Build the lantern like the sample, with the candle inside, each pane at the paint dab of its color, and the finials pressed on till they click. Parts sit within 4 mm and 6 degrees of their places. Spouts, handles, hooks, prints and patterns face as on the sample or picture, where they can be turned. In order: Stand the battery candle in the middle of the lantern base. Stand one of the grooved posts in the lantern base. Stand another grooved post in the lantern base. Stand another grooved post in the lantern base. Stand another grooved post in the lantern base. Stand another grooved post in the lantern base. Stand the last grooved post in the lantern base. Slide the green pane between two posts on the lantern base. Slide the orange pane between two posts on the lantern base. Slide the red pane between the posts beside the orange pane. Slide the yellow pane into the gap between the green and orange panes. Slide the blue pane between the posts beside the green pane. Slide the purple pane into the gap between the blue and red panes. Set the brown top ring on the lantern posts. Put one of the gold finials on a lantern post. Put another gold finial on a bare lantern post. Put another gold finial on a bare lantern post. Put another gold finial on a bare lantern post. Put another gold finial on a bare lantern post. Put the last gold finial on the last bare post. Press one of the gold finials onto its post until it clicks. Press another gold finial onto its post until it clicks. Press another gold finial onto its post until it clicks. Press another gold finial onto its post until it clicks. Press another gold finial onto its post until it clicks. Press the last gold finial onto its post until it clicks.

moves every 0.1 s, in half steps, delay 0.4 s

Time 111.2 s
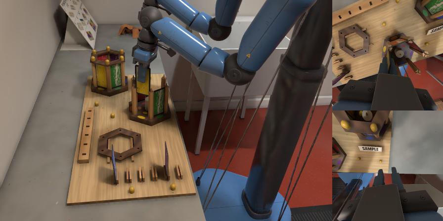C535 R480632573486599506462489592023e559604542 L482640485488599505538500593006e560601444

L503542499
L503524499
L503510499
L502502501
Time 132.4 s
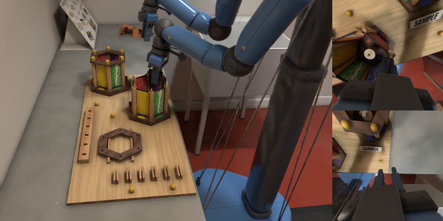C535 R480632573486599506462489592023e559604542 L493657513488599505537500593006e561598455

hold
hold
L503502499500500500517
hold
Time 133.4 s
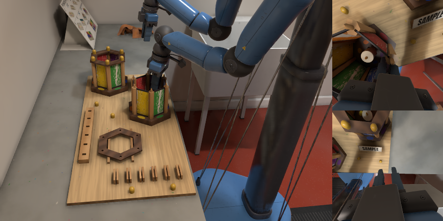C535 R480632573486599506462489592023e559605542 L493661513487599505537500593023e561599454

L503456499
L504432501
L501426498
L500438493
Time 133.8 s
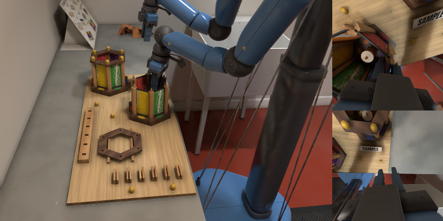C535 R480632573486599506462489592023e559604542 L493659513487599505537500593023e561598455

L494460477499500497520
L483482456498500496500
L472496429496500495500
L464502405497500493500
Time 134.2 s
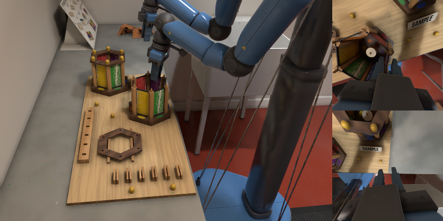C535 R480632573486599506462489592023e559604542 L493645512487599505538500593023e560598455

L460502393497500493500
L458502389497500493500
L458504389495500492500
L459506390495500492500
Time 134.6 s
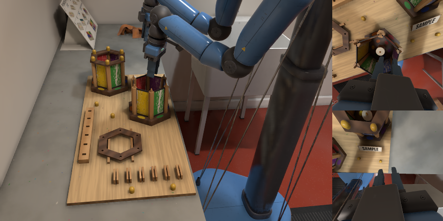C535 R480632573486599506462489592023e559604542 L488641501490599504538500593031e558599450

L463516402497500493500
L470534421498500496500
L479556444497500498500
L488580464
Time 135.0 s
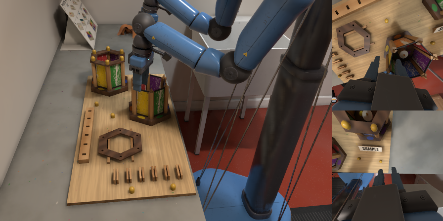C535 R480632573485599506462489592023e559604542 L478642476496600502538500593043e554599443

L495596482
L501600496
L502584501
L503556502
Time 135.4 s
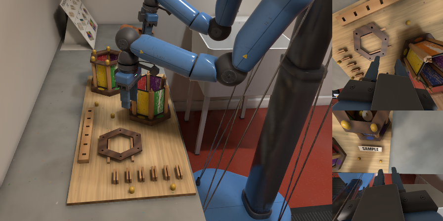C535 R480632573486599506462489592023e559604542 L472651460500600500538500593043e551598439

L503530502
L504510501500500500500
hold
hold
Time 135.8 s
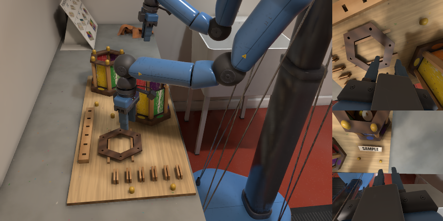C535 R480632573486599506462489592023e559604542 L471671459500600500538500593043e550597439

hold
hold
L502510501
L504520501
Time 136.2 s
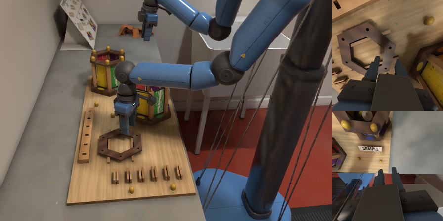C535 R480632573486599506462489592023e559604542 L471673459500600500538500593043e549597440

L504522501
L503520499500500500460
L503512499500500500460
L503504499500500500460
hold
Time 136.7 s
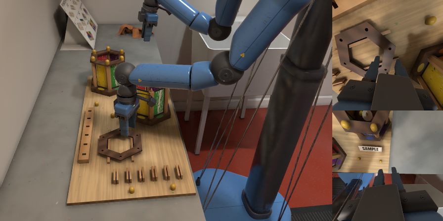C535 R480632573486599506462489592023e559604542 L471676459500600500538500593043e548597440

L504500501
L504500501500500500473
hold
hold
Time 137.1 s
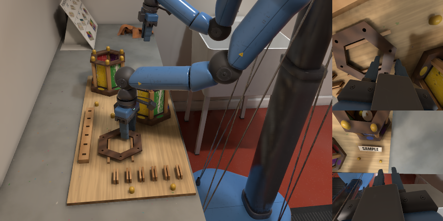C535 R480632573486599506462489592023e559604542 L471678459500600500538500593035e548596440

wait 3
L503486499
L503468499
L502440501
L502414501
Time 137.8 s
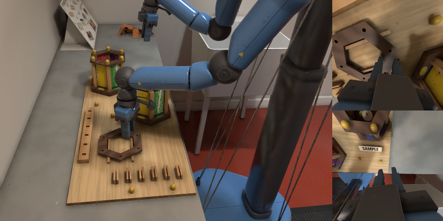C535 R480632573486599506462489592023e559604542 L471678459500600500538500593027e548596440

L504394501
L505388503500500500500
L509398515
L514416530
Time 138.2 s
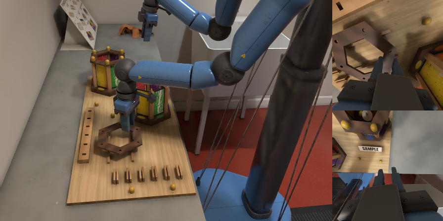C535 R480632573486599506462489592023e559604542 L471666459500600500538500593027e551598439

L523438556
L532460576
L541480594
L545492606
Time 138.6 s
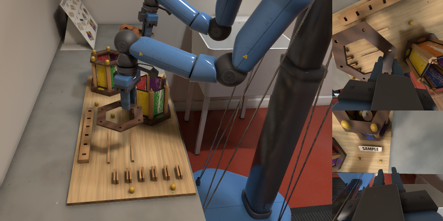C535 R480632573486599506462489592023e559604542 L473644462500600500538500593027e551598440

L548498610500500500500
L548500610
L545500606
L543498599
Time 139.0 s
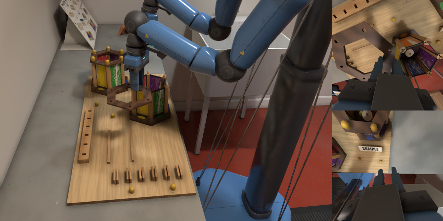C535 R480632573486599506462489592023e559604542 L481638482500600500538500593027e553598447

L535498578
L524500554
L515506529
L508512510
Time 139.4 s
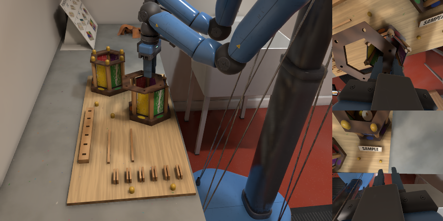C535 R480632573486599506462489592023e559604542 L491638505500600499538500593027e554596456

L503510502500500500500
L501508498
hold
L503502499
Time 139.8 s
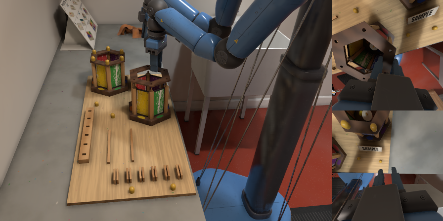C535 R480632573486599506462489592023e559604542 L494639513500600500538500593027e554594460

hold
hold
hold
L503506499
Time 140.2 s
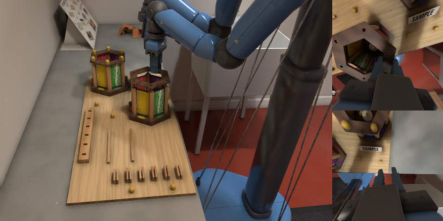C535 R480632573486599506462489592023e559604542 L494640513500600500538500593027e554594460

L503512499
L503516499
L503518499
L503518499
L502514501
L503508499
